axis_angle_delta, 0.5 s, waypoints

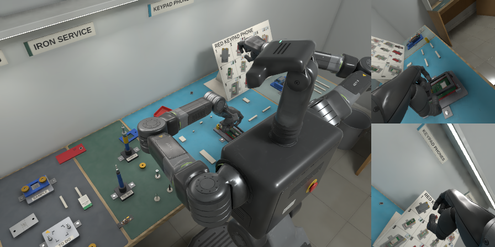R 480 -399 1089, 52 -20 -83, 85 7 52, 4, tips 18 34 106, 18 61 108, 7 44 74, -10 40 66, -21 39 59. L 342 -228 842, -8 1 -100, 0 100 1, 27, tips 17 -20 106, 16 -79 109, 6 -45 62, -10 -43 56, -22 -42 51. Base. Camera -195 475 1743, 55 -44 -71, -63 -78 1

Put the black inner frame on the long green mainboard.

right position: 0.0 0.0 0.0; gripper: 0.4; thumb: 0.0 -0.1 0.0; index: 0.0 0.0 0.0; middle: 0.0 0.0 0.0; ring: 0.0 0.0 0.0; little: 0.0 0.0 0.0
left position: 0.0 0.4 -1.8; rotation: -0.73 0.67 0.13 4.5; gripper: 1.2; thumb: 0.0 -0.5 -0.2; index: 0.1 0.8 -0.3; middle: 0.0 0.0 0.0; ring: 0.0 0.0 0.0; little: 0.0 0.0 0.0
base: 0.0 0.0 0.0
